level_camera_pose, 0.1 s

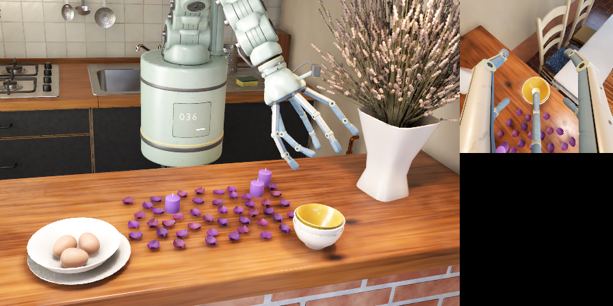R 221 455 1037, 51 81 -29, -86 48 -19, 105, tips 0 -100 191, 95 -31 192, 41 56 191, -4 5 191, -66 -22 192. Camera 690, 3 41 91, 100 -7 0
R555614509551581471414548481105t500500500i500500500m500500500r500500500l500500500

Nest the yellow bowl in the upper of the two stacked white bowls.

R555613510551581472414548482105
